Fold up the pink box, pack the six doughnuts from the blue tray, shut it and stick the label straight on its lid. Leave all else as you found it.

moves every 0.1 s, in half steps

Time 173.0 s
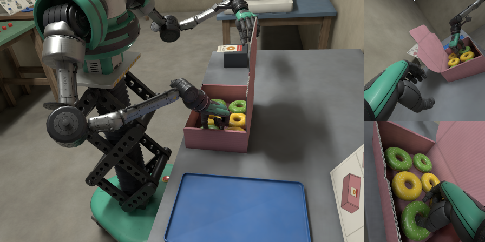C535 R512657460500600500586500551024t515520624i515574625m506544571r490541562l478539556e417609409 L552618552505587450491550586050t515486624i521421625m504421626r487420622l472418609e473615605

Rm500500503r500500502
R500482500t500499500
R500448500r500500502l500500502
R500414500r500500502
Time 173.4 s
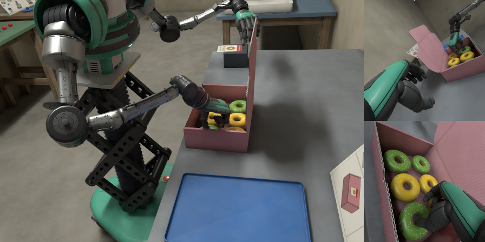C535 R512653460500600500586500551025t515519624i515575626m506544574r490541564l478539558e417608408 L552618552505587450491550586050t515486624i521421625m504421626r487420622l472418609e473615605

R498396499
R494398479500496500500r500499501l501500501
R482416447502492501500
R472440417500488503500
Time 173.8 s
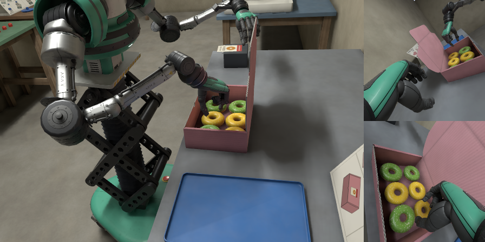C535 R511633456501600500585500553025t515519624i515575626m506544574r490541566l479539559e418601402 L552618552505586450491550586050t515486624i521421625m504421626r487420622l472418609e473615605

R466458396500486503500e443424455
R466470393502486501500e441424464
R468476403500488500500
R479482431500490500500
